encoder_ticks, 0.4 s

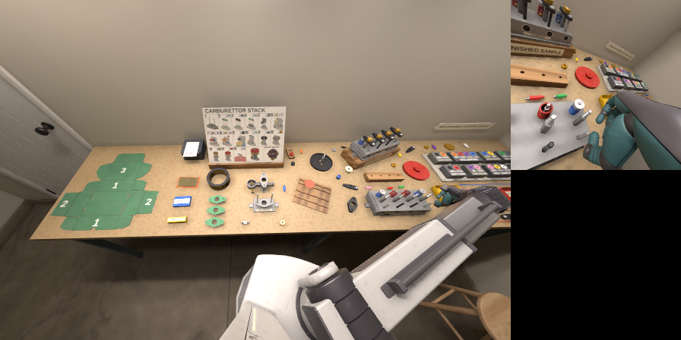R joints 44 86 156 14 -54 -24, 611 -465 966, -3 3 -100, 91 -42 -4, 3, tips 17 32 104, 18 64 105, 6 36 86, -9 31 78, -18 32 70. Torso joints 709. Base. Camera 22 194 1678, 54 20 -82, 34 -94 0
2545,3032,156,2211,1430,1779,3,17,32,104,18,64,105,6,36,86,-9,31,78,-18,32,70,709,0,0,2048

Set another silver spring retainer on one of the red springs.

2528,3048,143,2184,1421,1796,13,17,24,104,17,71,105,6,36,87,-9,31,77,-18,33,71,709,0,0,2048
